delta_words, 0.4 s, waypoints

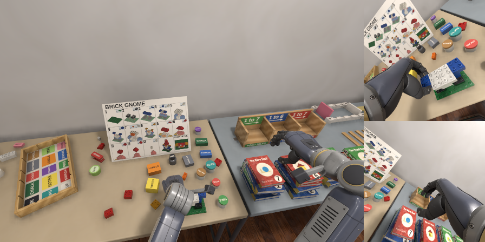R 315 448 372, -6 90 44, -13 -44 89, 37, tips 15 20 125, 24 72 125, 7 73 125, -10 40 66, -21 39 60. L -15 676 339, 1 100 0, 19 0 -98, 29, tips 14 -23 124, 24 -66 126, 6 -67 125, -10 -43 56, -22 -42 51. Base. Camera 760, 0 65 76, 100 0 0

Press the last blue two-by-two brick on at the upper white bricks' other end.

R left 9 down 6 away 1 ccw 1 close 18t501515497i500491499m500492499r500500499l500500499 L up 9 near 1 tipaway 0 open 15t501506500i500491500m500491500r500503503l501502505 B500500500
